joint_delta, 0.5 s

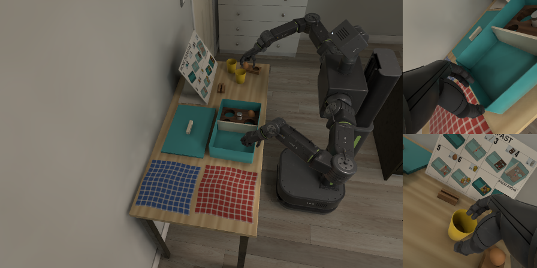R joints 112 75 -112 114 -102 50 -129, 521 -286 130, 1 27 -96, 100 -3 0, 55, tips 12 6 105, 20 73 106, 5 73 105, -9 34 55, -18 32 50. L joints 34 90 -25 127 77 -64 32, 442 340 146, 0 0 -100, -99 14 0, 44, tips 13 -11 105, 20 -68 105, 6 -68 105, -9 -34 55, -18 -33 49. Torso joints 621. Base. Camera 436 1162 1229, 19 -61 -77, -98 -20 -7

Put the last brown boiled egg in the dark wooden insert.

R450580519342586437418501t500500500i500500500m500500500r500500500l500500499 L500499500500499499500501t500500500i500500500l500500499 B500500500
